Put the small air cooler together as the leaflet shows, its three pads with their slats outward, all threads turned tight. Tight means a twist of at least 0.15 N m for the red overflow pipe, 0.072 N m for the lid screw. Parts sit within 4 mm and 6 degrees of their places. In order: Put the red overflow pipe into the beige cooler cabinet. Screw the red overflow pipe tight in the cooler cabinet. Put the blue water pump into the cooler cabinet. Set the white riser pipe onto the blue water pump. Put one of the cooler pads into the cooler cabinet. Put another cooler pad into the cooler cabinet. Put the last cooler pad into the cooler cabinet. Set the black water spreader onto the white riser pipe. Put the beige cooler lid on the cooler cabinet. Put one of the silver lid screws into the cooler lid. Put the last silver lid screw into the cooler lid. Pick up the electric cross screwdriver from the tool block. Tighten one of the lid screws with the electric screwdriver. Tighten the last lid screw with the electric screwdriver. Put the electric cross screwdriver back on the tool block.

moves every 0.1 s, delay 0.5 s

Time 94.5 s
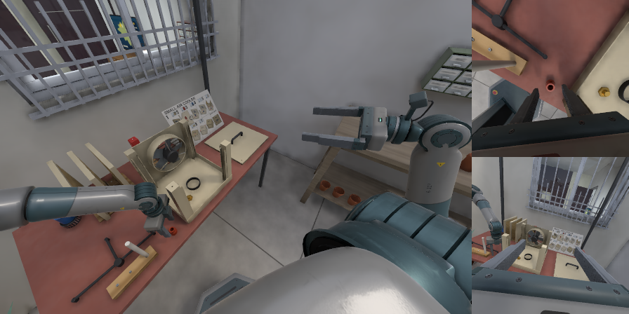C547 R557566355417523550549491586128e628624281 L428677316500600500494500600060e367567278

L499525499e501531492
L499528500e502527494
L499525499e503519497
L500521499
L500516499
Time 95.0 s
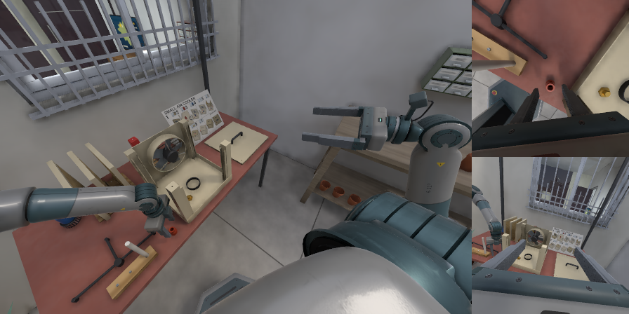C547 R557566355417523550549491586128e628624281 L428678316500600500494500600060e367568278

L500513499
L500509500
L500506499
hold
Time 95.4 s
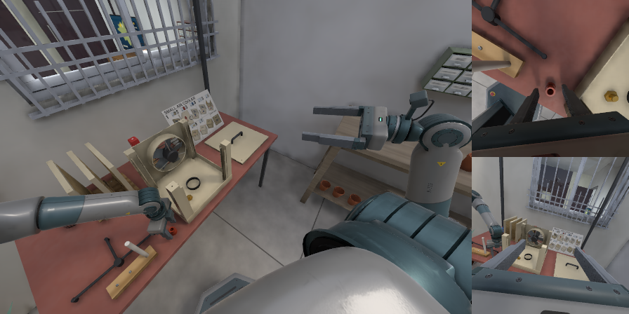C547 R557566355417523550549491586128e629624281 L428685316500600500494500600060e367576276

L500501499500501500460
L500501499500501500460
L500500499500501500460
L500501499500500500490
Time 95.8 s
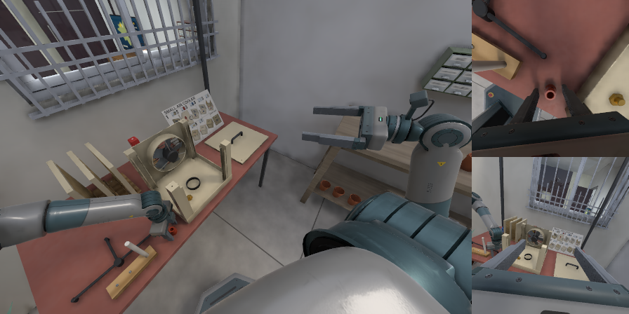C547 R557566355417523550549491586128e629624281 L428690316500600500494500600060e368579276

L500500499500500500490
L500500499500500500490
hold
hold
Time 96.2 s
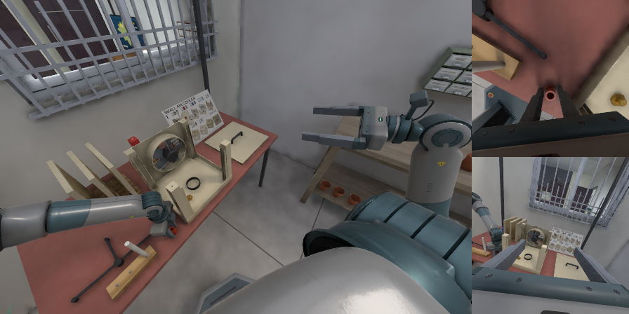C547 R557566355417523550549491586128e629624281 L428690316500600500495500600031e368579276

hold
L500501500
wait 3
L500490499
L499477499
L497457498501499500500e487470496
L494442498500498499500e484460494
L492428498500497500500e481448492
L491421500499496500500e482444491
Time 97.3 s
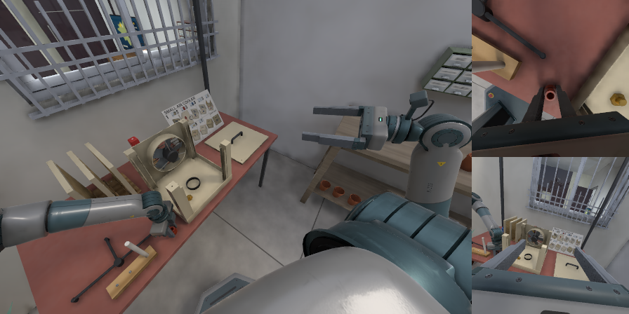C547 R557566355417523550549491586128e629624281 L428690316500600500495500600031e368579276

L491419508499496500500e488445494
L492424522499496500500e495448500
L495445543499495500500e508464513
L499471563500495500500e523484528
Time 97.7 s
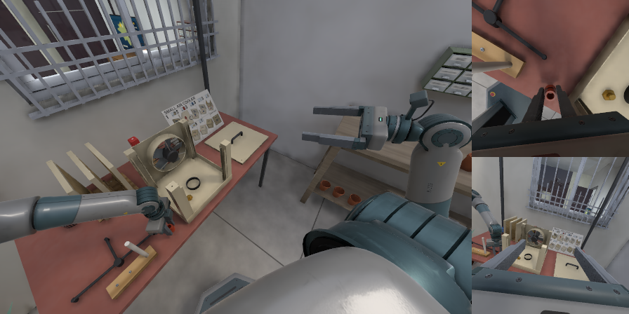C547 R557566355417523550549491586128e629624281 L428680316500600501494499600031e365573275

L503497576500495500500e534503538
Re501499501 L506514581e542515543
L507525582501496500500e548523545
L508532579502496500500
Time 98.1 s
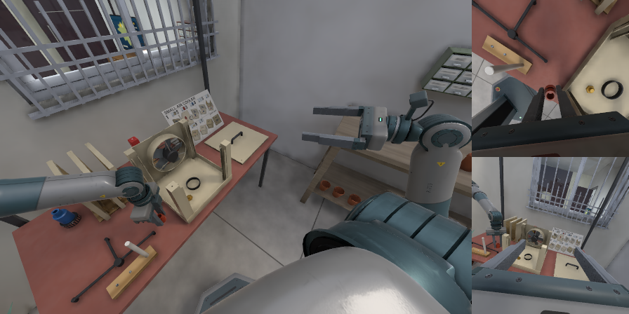C547 R557566355417523550549491586128e628624281 L425655319500600501490499599031e361556273

L514542567502496500500
L520552549502496501500
L526559522502496501500
L528559499
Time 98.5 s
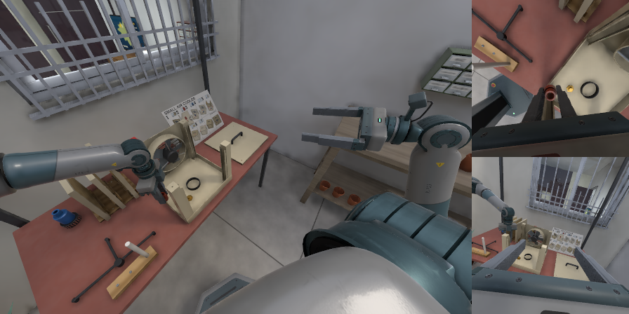C547 R557567355417523550549491586128e628624280 L425650340500600499485501599031e370554283

L525550487502498500500
L519538484501498500500
L512523488
hold
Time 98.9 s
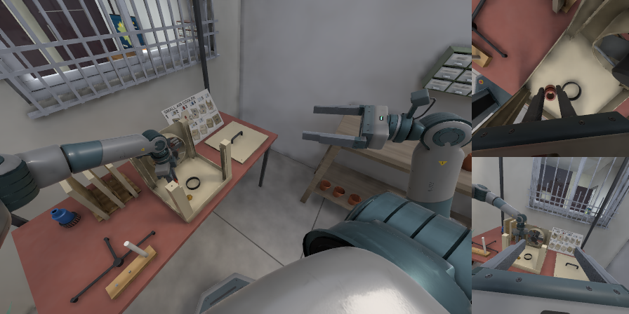C547 R557565355417523550550491586128e629623281 L429660362501600499481502598031e386563295

hold
hold
hold
hold
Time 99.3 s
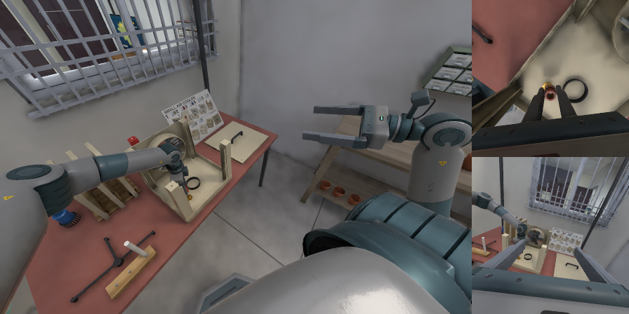C547 R557565355417523550549491586128e629623281 L437676361500600500478500598031e393574298

L499503499
L499505499
L499508499501501500500
L500508498
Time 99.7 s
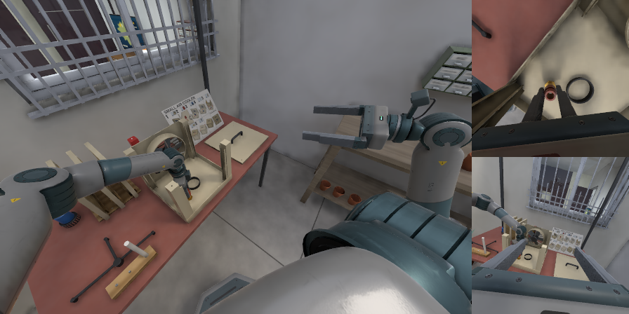C547 R557565355417523550549491586128e629623281 L438679360500600500477500597031e393575298

L500509498
L500508498
L500509499
L500508500
L500508500
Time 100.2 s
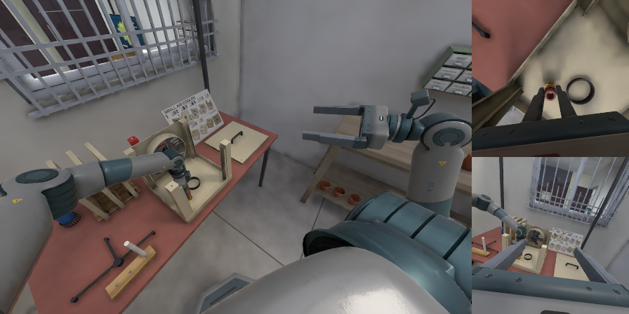C547 R557565355417523550549491586128e629623281 L438680360500600500477500597031e393576297

L499508499
L499508499
L500507499
L500500499
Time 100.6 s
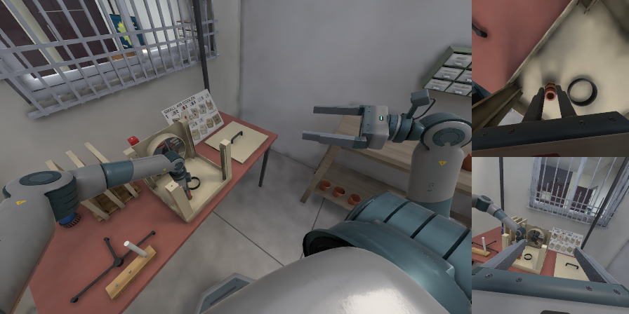C547 R557565355417523550549491586128e629623281 L438683359500600500478500598031e394578297

hold
hold
hold
hold
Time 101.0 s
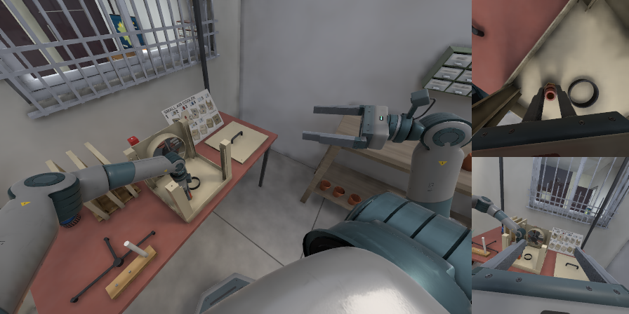C547 R557565355417523550549491586128e629623281 L438685360500600501478500598031e394579297

hold
L500501499500505500500
L500502499500519500500
L500503499500534501500
L500504499500546501500
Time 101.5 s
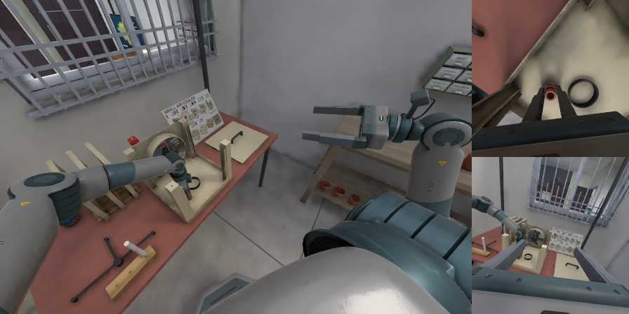C547 R557565355417523550549491586128e629623281 L438685360500600501478499598031e394579297

L500505499500551501500
L500504499500553501500
L500503499500553500500
L500503499500553500500
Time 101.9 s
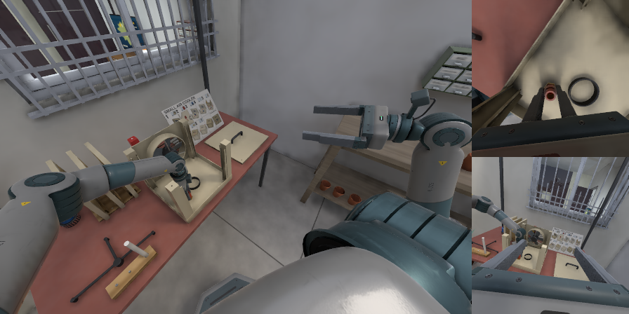C547 R557565355417523550549491586128e629623281 L438685360500600500487500599031e395579297

L500503499500554500500
L500503499501554501500
L500503499501554501500
L500503498500554501500
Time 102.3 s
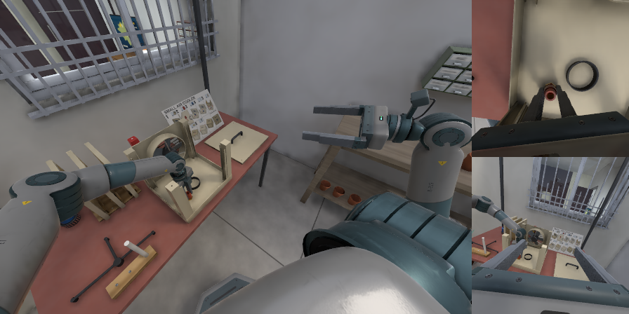C547 R557565355417523550549491586128e629623282 L438685360500600500540500592031e395579298

L500503498500554500500
L500503498500554500500
L500503498500553501500
L500503498500553501500
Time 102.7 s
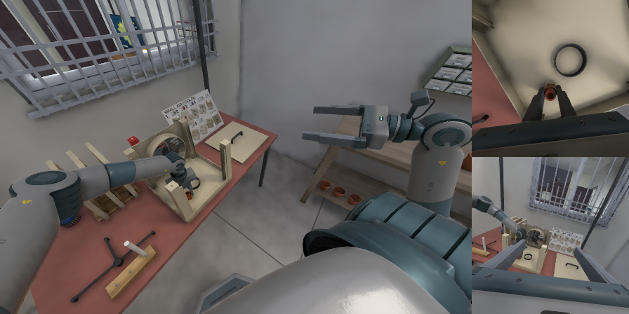C547 R557565355417523550549491586128e629623281 L438685360500600501583500556031e395578298

L500503498500553501500
L500503498500554501500
L500503498500554501500
L500504498500554501500
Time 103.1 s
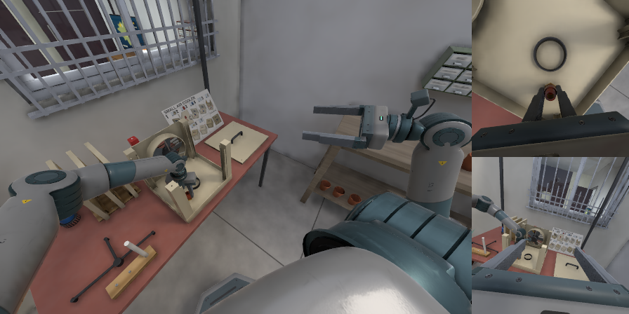C547 R557565355417523550549491586128e629623281 L438685360500600501600500501031e395578298

L500504498500554501500
L499504498500554501500
L499504498500554501500
L499504498500554501500
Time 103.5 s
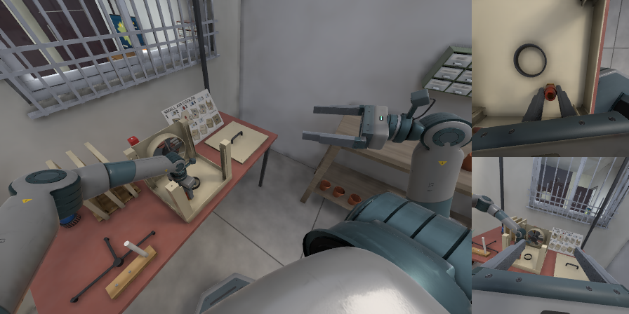C547 R557565355417523550549491586128e629623281 L438685360500600501585500447031e395578298

L499503498501553501500
L499504498501553501500
L499504498501550501500
L499504499501538501500
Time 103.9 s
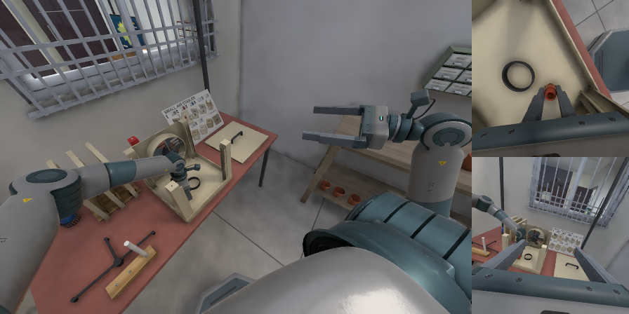C547 R557565355417523550549491586128e629623282 L439685360500600500542500409031e395577299

hold
hold
hold
hold
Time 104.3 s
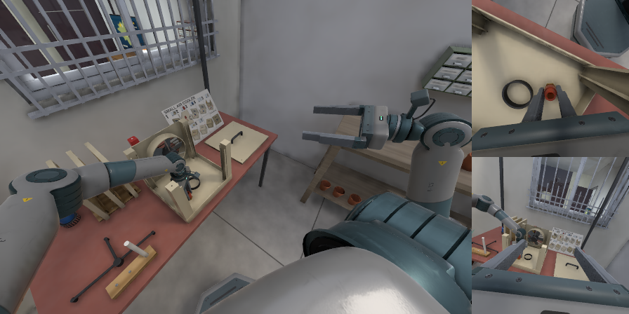C547 R557565355417523550549491586128e629623281 L439685360500600500486500401031e395577299

hold
L500501499500500500500
hold
hold
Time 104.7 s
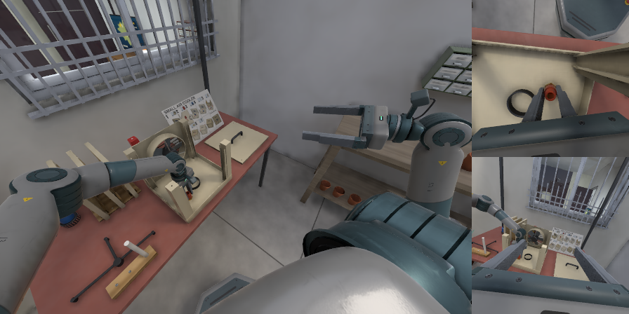C547 R557565355417523550549491586128e629623282 L438685360500600500461500408030e396577299

hold
L500500499
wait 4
L499502499500477500510
L499503499500454500500
L499504499500435500500
L499503499501428500500
L499501499501425500500
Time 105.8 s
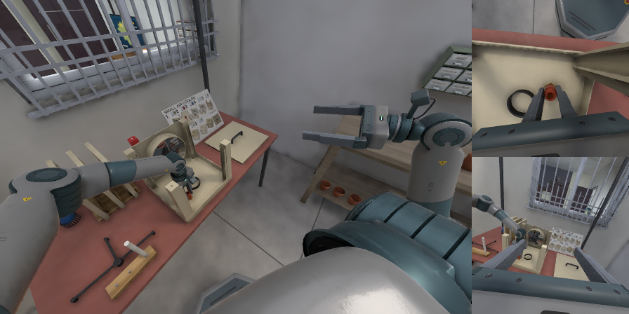C547 R557565355417523550549491586128e629623281 L439685359500600500461500408030e396577299

L499500499501424500500
L500500499500424499500
L500501499500424499500e500501500
L500501499500424499500
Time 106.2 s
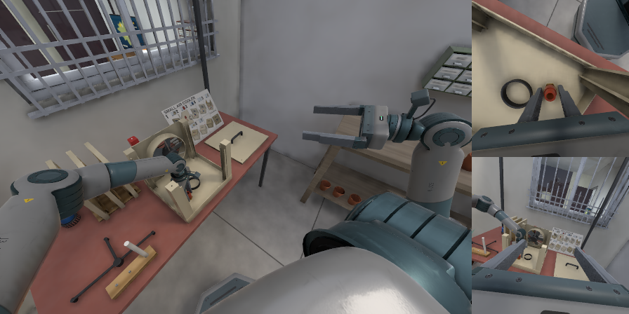C547 R557565355417523550549491586128e629623281 L438686359500600500506500400040e396578298

L500500499500423500500
L500500499500423500500
L500500499500422500500
L500501499501421500500
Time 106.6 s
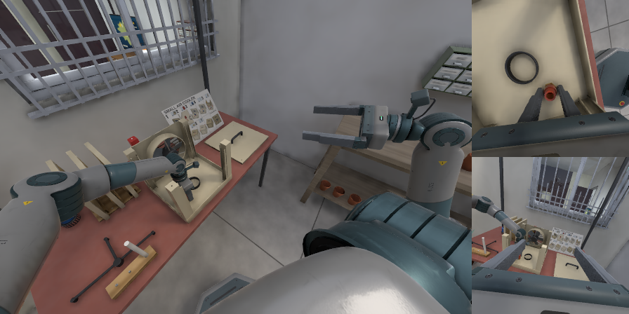C547 R557565355417523550549491586128e629623281 L438686359500600500577500436040e395579298

L500501499501420500500
L500501499501420500500
L499500500500420499500
L499500499500424499500
